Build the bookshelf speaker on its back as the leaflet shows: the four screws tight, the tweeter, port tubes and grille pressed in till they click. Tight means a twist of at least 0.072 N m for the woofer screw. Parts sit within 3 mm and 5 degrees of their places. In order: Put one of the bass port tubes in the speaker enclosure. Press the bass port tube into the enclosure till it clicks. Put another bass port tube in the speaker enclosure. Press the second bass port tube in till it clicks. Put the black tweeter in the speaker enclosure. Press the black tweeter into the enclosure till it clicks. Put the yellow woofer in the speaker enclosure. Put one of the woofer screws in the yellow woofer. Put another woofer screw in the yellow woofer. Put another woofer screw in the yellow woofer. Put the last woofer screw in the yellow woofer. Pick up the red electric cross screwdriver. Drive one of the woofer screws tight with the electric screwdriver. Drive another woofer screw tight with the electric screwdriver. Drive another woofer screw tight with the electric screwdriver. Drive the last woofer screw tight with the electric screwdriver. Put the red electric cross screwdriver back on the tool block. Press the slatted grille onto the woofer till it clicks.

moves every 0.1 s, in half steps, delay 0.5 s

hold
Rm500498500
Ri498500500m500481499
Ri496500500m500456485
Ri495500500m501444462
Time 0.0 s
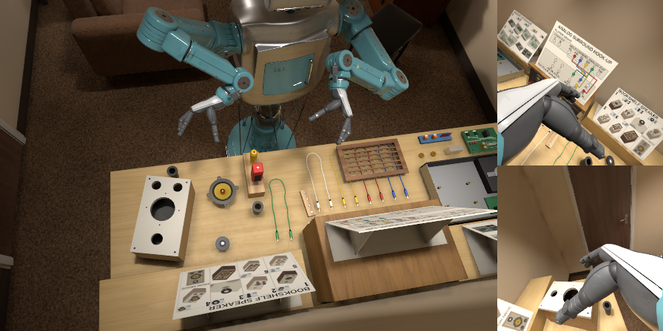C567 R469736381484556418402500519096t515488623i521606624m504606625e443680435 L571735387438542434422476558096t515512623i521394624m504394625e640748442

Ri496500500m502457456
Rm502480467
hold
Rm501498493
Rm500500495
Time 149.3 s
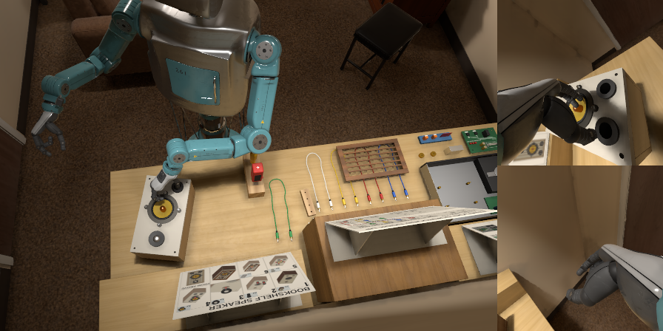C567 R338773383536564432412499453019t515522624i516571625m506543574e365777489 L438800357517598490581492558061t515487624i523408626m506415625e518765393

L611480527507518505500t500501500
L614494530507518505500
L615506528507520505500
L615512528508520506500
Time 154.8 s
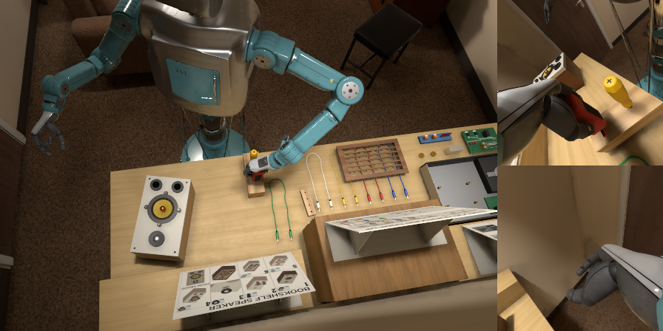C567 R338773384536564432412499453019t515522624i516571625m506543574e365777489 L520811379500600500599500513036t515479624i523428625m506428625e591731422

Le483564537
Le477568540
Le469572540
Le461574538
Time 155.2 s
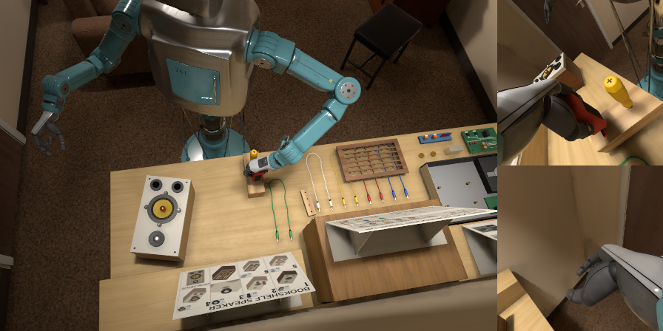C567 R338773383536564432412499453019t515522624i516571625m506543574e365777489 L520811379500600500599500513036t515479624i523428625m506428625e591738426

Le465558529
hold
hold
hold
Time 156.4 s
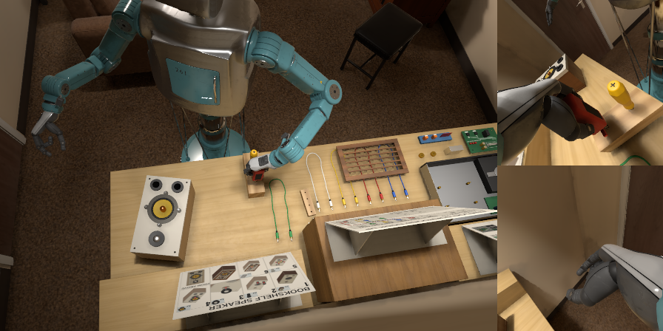C567 R338773383536564432412499453019t515522624i516571625m506543574e365777489 L520806379500600500599500513036t515479624i523428625m506428625e583760439

L419434452500486500500e455514409
L414434451499486502500e440516405
L414434451499486502500e430512406
L414434451499486502500e420508409
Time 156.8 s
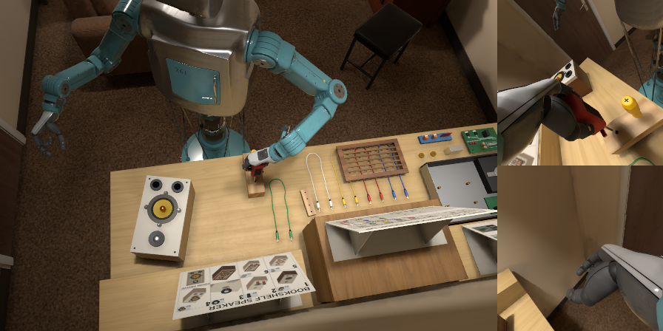C567 R338773384536564432412499453019t515522624i516571625m506543574e365777489 L518791378500600500599500515036t515479624i523428625m506428625e585755435

L411440449499486502500e411504412
L408448447499484502500
L405460444499484502500
L402470445499484502500
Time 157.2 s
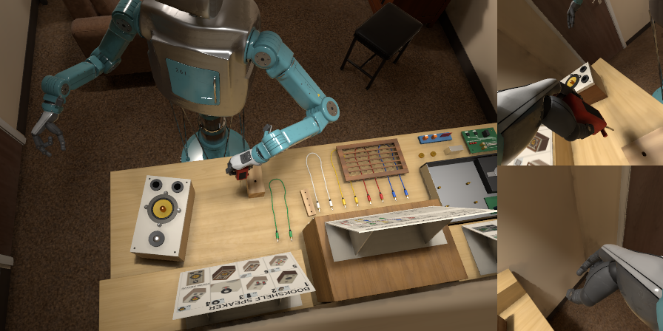C567 R338773383536564432412499453019t515522624i516571625m506543574e365777489 L501778368501600500597499525036t515479624i524428625m507428625e577757416

L400482444499484502500
L400490444497484500500
L399496442497482500500
L399498442499482502500
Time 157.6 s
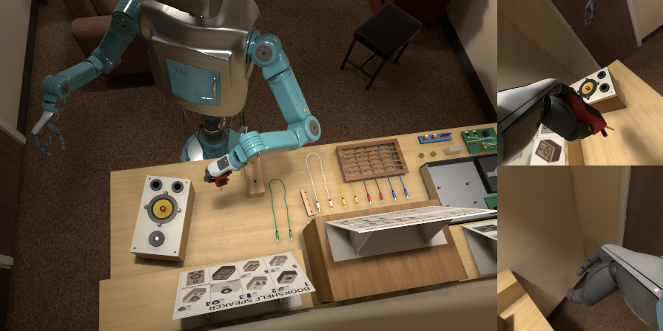C567 R338773383536564432412499453019t515522624i516571625m506543574e365777489 L482767357500600500594499535036t515479624i524428625m507428625e558757398

L400498441499484502500
L401498442499484502500
L405498444496484502500
L410498448496484502500
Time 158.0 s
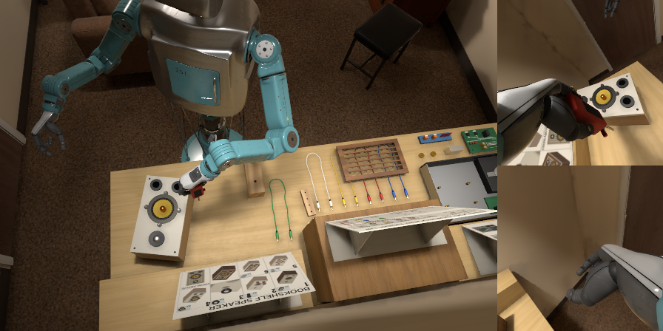C567 R338773383536564432412499453019t515522624i516571625m506543574e365777489 L462764346501600500589499546036t515479624i524428625m507428625e538754387

L430500460499488502500
L454500472499492502500
L477500484
hold
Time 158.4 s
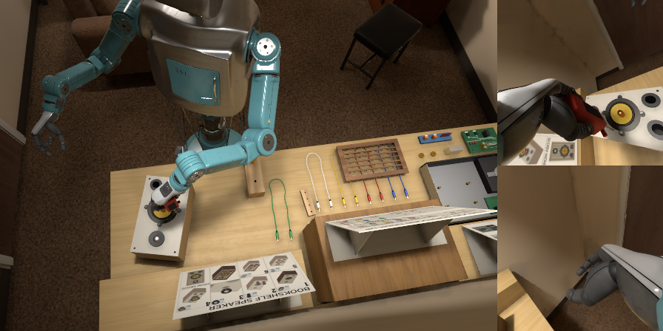C567 R338773383536564432412499453019t515522624i516571625m506543574e365777489 L441764334501600501583499556036t515479624i524428625m507428625e518748381

hold
hold
hold
Lt504468489
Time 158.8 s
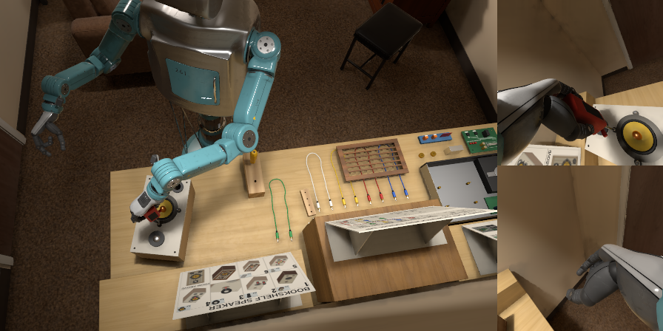C567 R338773383536564432412499453019t515522624i516571625m506543574e365777489 L428764326501600501578499562036t515479624i524428625m507428625e502739381

hold
hold
L498508499501500498500
L495520497502500497500
L494522498
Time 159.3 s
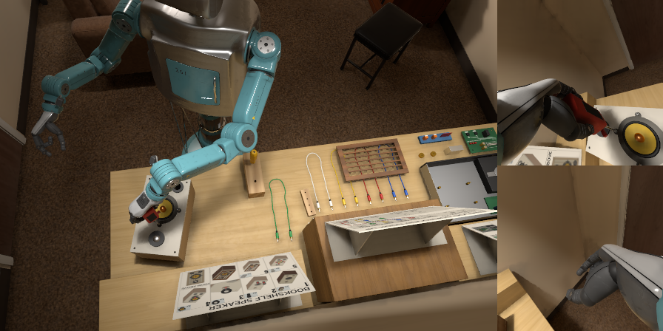C567 R338773383536564432412499453019t515522624i516571625m506543574e365777489 L428764326500600500578500562036t515479624i524428625m507428625e501739381

L497518500
L500518500
L502524501
L502526501
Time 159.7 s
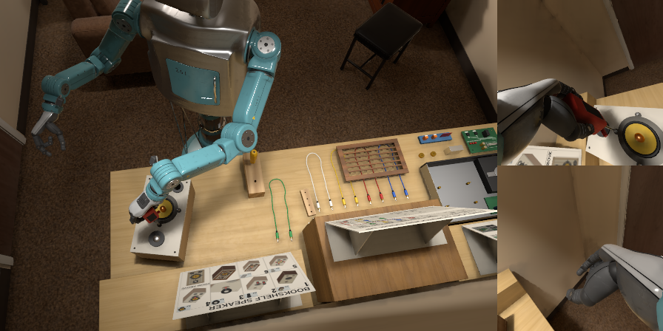C567 R338773383536564432412499453019t515522624i516571625m506543574e365777489 L428765325500600500578500562036t515479624i524428625m507428625e501739381

L503528500
hold
hold
hold
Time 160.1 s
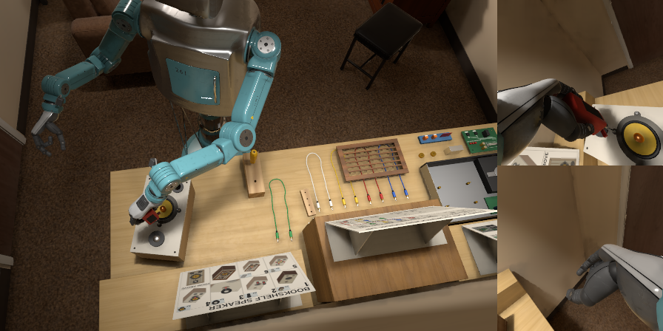C567 R338773384536564432412499453019t515522624i516571625m506543574e365777489 L427768325501600500578499562036t515479624i524428625m507428625e500740382

hold
L504528498
hold
hold
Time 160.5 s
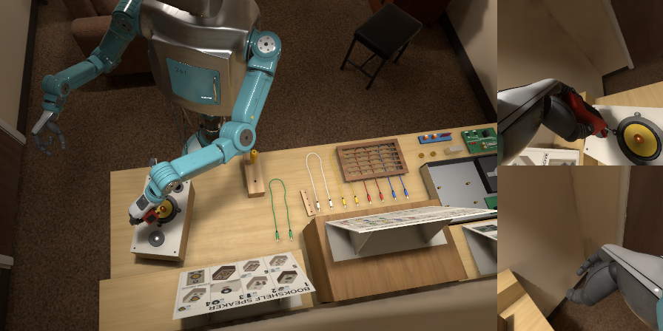C567 R338773384536564432412499453019t515522624i516571625m506543574e365777489 L426768325500600500578500562036t516479624i524428625m507428625e500740382

hold
hold
L506528499
hold
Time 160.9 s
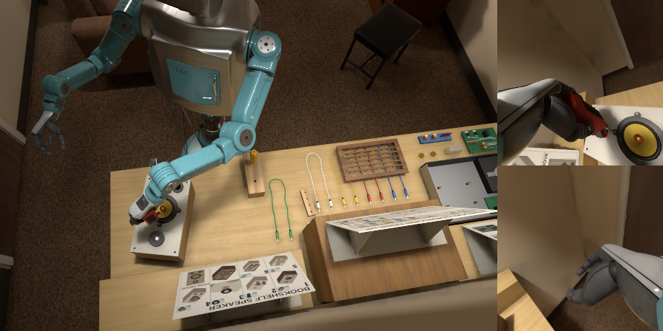C567 R338773384536564432412499453019t515522624i516571625m506543574e365777489 L426768325500600500578500562036t516479624i524428625m507428625e499740382

hold
hold
hold
hold
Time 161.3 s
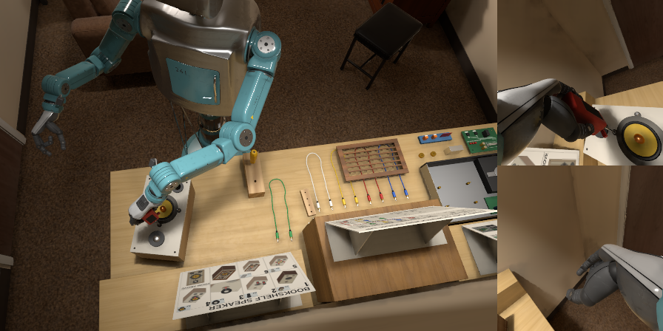C567 R338773384536564432412499453019t515522624i516571625m506543574e365777489 L426768325501600500578500562036t516479624i524428625m507428625e499740382

hold
hold
hold
hold
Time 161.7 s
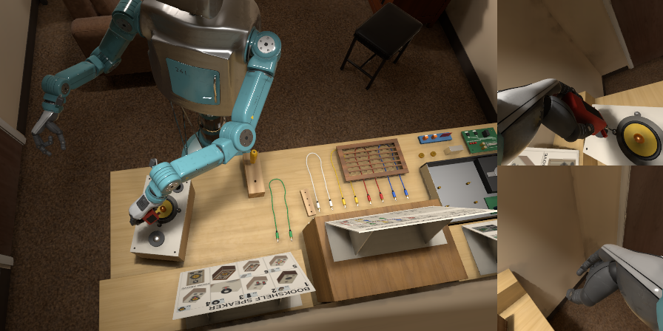C567 R338773384536564432412499453019t515522624i516571625m506543574e365777489 L426769325501600500578500562036t516479624i524428625m507428625e500740382

hold
hold
L503522500
hold
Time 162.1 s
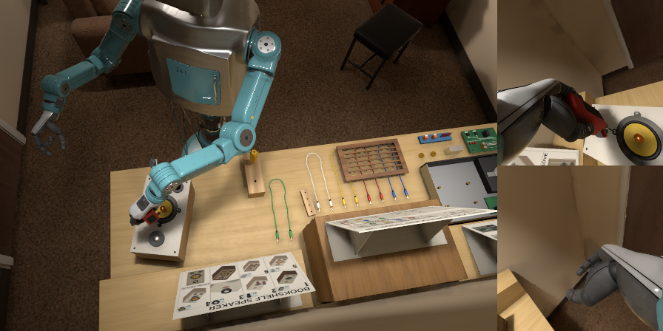C567 R338773384536564432412499453019t515522624i516571625m506543574e365777489 L426769325501600500578500562036t516479624i524428625m507428625e500740382

hold
hold
Lt500468490i498517496m499515495
Lt492468490m500511496
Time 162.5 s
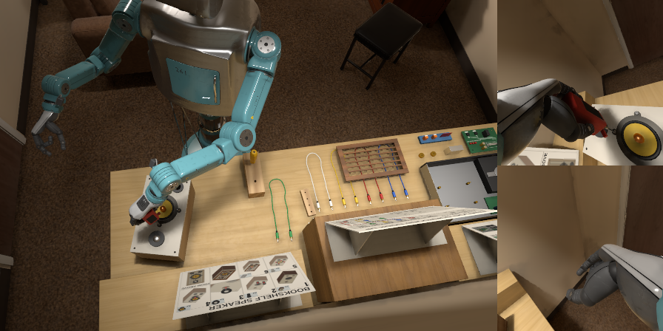C567 R338773384536564432412499453019t515522624i516571625m506543574e365777489 L426769325501600500578499562036t516479624i524428625m507428625e500740382

Lt486468490m500507497
Lt482468490i501517496
Lt481467490
Lt480467490
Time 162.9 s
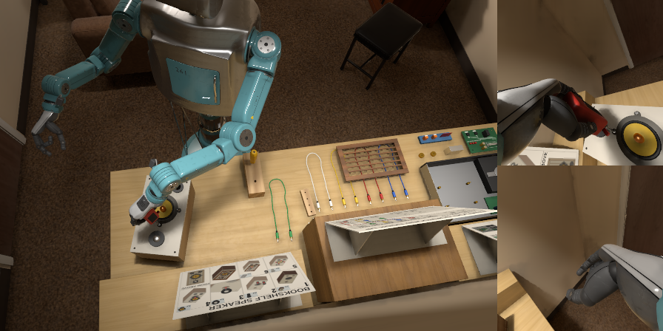C567 R338773384536564432412499453019t515522624i516571625m506543574e365777489 L427769325501600500578499563035t524480624i523428625m506431625e500740382

L500518503501502498500t479467489
L500518500501496498500t478467489
L500516500501488498500
L500512500502482497500
L501510498501478498500
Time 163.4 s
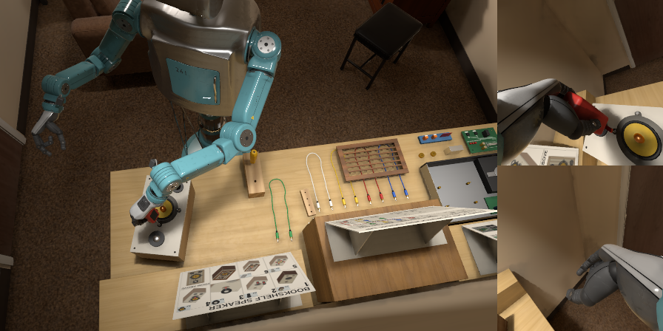C567 R338773384536564432412499453019t515522624i516571625m506543574e365777489 L427769325500600500577499564033t530479624i521428625m506435624e500741382

L502506497500476497500t481467488m501509497
L504504498500474497500
L502500497501474498500
L501498498500478500500t486468489i501517496m500512496
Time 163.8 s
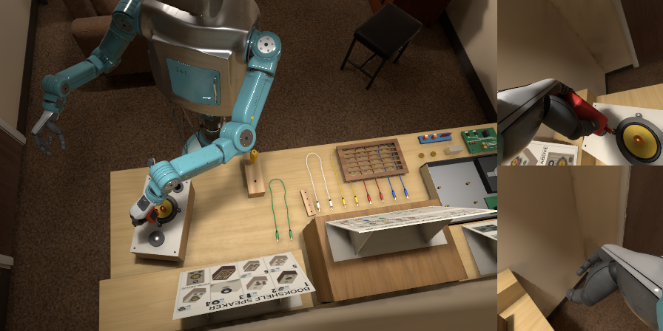C567 R338773384536564432412499453019t515522624i516571625m506543574e365777489 L427769325500600501572499569034t527479624i521427625m505433624e500741382

L503498500500486500500
L503496500500492500500
hold
L502494501t492469489i499515496m500515495
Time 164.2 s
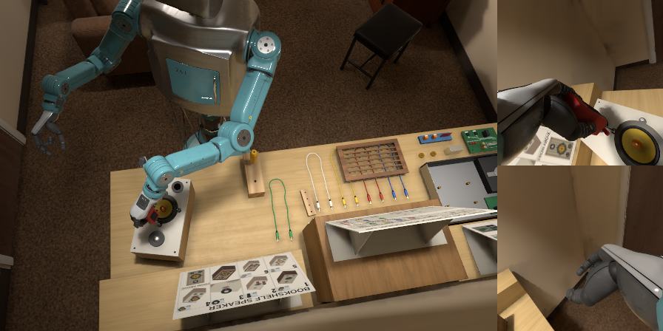C567 R338773384536564432412499453019t515522624i516571625m506543574e365777489 L427769325501600501555498584036t518479624i523427625m506430625e497742383

L502488501
L500484500
L500478500
L500476500
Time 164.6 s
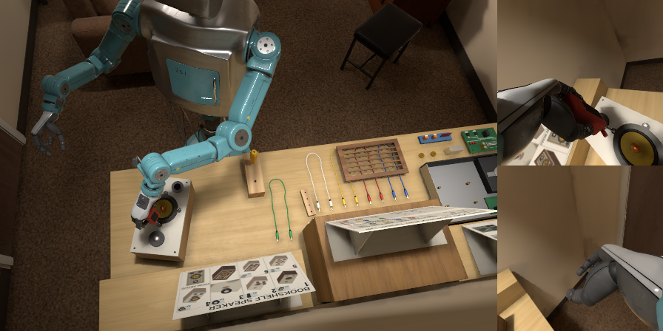C567 R338773383536564432412499453019t515522624i516571625m506543574e365777489 L427769325501600502545498589036t513479624i525428625m507428625e496742384

Lt505468490i497516496m498516494
L499478502
hold
hold
